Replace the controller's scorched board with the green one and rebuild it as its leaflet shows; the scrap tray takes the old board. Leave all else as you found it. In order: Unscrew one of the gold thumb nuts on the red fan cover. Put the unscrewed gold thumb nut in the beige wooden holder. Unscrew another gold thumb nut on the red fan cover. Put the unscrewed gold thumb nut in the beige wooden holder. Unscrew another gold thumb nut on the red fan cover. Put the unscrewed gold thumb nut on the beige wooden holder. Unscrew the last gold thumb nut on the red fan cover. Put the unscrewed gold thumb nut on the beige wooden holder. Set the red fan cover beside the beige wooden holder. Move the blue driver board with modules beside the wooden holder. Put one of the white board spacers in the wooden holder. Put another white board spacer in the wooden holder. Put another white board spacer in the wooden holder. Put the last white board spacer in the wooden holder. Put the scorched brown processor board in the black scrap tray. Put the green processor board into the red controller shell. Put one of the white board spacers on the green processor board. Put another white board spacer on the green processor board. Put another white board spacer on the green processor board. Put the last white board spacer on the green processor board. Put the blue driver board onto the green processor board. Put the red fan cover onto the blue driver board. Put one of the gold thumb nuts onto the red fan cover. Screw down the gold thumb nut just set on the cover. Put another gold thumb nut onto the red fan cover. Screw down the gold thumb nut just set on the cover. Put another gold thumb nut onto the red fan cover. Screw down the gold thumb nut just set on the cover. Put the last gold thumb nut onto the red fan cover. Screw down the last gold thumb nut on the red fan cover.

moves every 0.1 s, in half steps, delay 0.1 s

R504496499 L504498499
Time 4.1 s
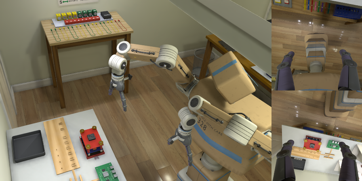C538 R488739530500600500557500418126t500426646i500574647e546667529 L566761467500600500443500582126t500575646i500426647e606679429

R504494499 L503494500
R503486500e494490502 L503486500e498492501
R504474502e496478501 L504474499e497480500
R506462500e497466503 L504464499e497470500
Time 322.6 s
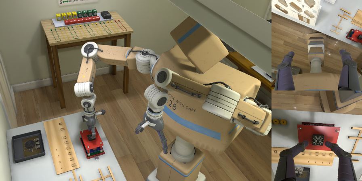C538 R453786519500600501547500412046t500468646i500531646e456685562 L527713441500600500426500567126t500575646i500426647e574634414

R491492575500434500500
R491496593500418500500
R490500594500412500500
R490512589500412500500
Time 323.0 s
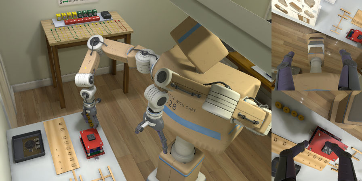C538 R450785537500600500588500452046t500468646i500531646e464682577 L527713442500600500426500567126t500575646i500426647e574634414

R492528576500416500500
R493550565501416502500
R494566556500414503500
R495564549500422503500
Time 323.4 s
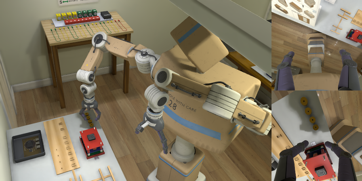C538 R448796552500600500599500515046t500468646i500531646e466682580 L527713441500600500426500567126t500575646i500426647e574634414

R498548537498442501500
R500526521500466500500
hold
R503498500500498503500
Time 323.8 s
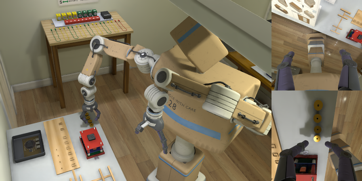C538 R447803557500600500591500541046t500468646i500531646e465684578 L527713441500600500426500567126t500575646i500426647e574634414

hold
R503496500
R503498500t500505500i500496500
R503512500
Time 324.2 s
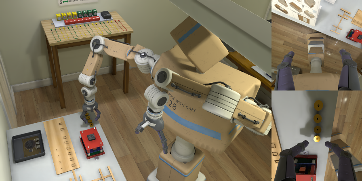C538 R447804557499600500591501541045t500469646i500531646e465684578 L527713441500600500426500567126t500575646i500426647e574634414

R503526500t500505500i500496500
R503526500t500501500i500499500
R503520500500502500500t500505499i500493499
R504518502t500501500i500498500
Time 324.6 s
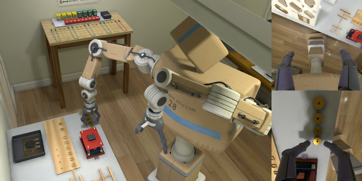C538 R447810557500600500591500541036t500474646i500527646e463688574 L527713441500600500426500567126t500575646i500426647e574634414

R504516499500500500500t500506499i500492499
Rt500499501i500501501
R503500500
hold
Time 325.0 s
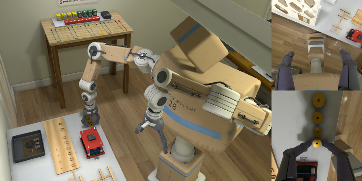C538 R447812557500600500591500541031t500476646i500524646e462690573 L527713441500600500426500567126t500575646i500426647e574634414

hold
Rt500506500i500495500
hold
Rt500506500i500495500
Rt500506500i500495500
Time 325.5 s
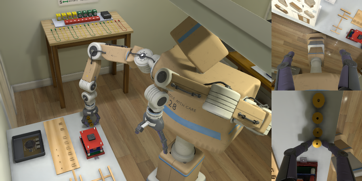C538 R447812557500600500591500541024t500480646i500521647e462690573 L527713441500600500426500567126t500575646i500426647e574634414

Rt500501500i500495500
Rt500504498i500494498
Rt500508496i500488495
Rt500512495i500484493
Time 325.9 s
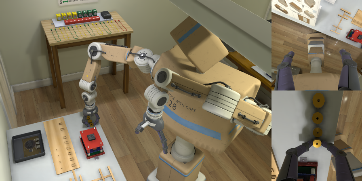C538 R447812557500600500591500541021t500482646i500519647e462690573 L527713441500600500426500567126t500575646i500426647e574634414

R503494500
R504480499500498500500i500484494
R505462496500492500500t500511496
R510444484500468500500
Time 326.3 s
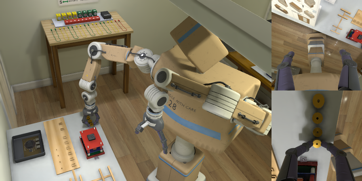C538 R447810557500600500591500542019t500483646i500518646e463687575 L527713441500600500426500567126t500575646i500426647e574634414

R513432470500442500500
R518422460500424500500
R521416455499414498500
R523428448500412497500
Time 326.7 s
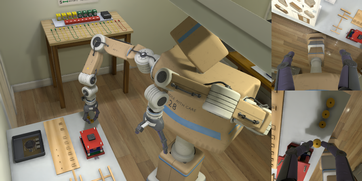C538 R450795550499600500563501578019t500483646i500518646e467681582 L527713441500600500426500567126t500575646i500426647e574634414

R526446442502414499500
R532470427502414499500
R535488416500414500500
R539496408500410500500
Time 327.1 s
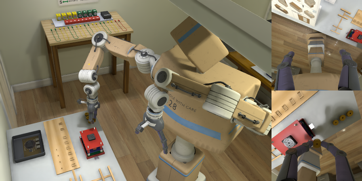C538 R455786536500600500502500600019t500483646i500518646e463682576 L527713441500600500426500567126t500575646i500426647e574634414

R540498409502410499500e454522421
R540496409500412497500e457518412
R538496410499414498500e465518408
R534500427500430500500
